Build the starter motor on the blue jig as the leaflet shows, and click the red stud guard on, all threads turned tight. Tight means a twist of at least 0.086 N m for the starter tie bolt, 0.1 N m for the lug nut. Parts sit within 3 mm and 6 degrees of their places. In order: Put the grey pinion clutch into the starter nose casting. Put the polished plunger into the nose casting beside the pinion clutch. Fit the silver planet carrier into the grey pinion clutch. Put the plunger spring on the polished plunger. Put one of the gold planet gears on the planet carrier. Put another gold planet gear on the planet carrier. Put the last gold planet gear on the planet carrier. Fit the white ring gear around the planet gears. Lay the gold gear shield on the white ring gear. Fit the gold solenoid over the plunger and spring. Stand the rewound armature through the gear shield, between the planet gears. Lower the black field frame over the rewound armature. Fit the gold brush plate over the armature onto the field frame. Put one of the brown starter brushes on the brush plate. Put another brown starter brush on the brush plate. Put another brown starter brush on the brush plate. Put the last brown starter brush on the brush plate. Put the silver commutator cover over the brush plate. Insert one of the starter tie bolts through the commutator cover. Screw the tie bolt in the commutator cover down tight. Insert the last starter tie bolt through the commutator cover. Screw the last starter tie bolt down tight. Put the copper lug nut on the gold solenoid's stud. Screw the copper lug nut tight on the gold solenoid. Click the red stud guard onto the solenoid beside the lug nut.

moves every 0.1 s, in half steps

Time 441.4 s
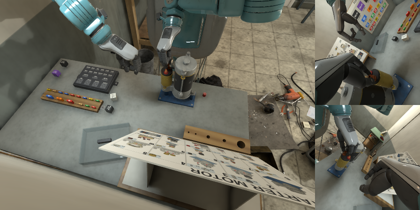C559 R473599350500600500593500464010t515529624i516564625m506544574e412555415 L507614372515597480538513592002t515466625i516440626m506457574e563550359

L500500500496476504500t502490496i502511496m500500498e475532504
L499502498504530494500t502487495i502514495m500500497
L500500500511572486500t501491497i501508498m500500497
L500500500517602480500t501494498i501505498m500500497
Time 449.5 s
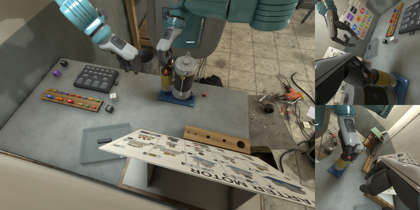C559 R473599349500600500593500464010t515529624i516564625m506544574e412555415 L507614372515597481573502568000t516463624i516440624m507456566e573553356

L499500498519616479500m500500497
L500500500518608482500t501486495i502510497
L499500498512574489500t500494498i501504499m500499500e549502500
Lt499500500i500499500m500500502
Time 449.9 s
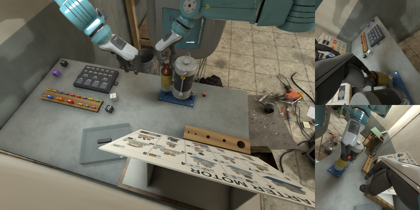C559 R473599349500600500593500464010t515529624i516564625m506544574e412556415 L507614372513597481599489511001t517464624i516440624m507456564e590553354

L500500500497476504500t499501500e488506499
L499502503488428513500t499501500i500498500
L499502503483398520500t500501500
L498500501482384522500t499500500i499497501m500500502
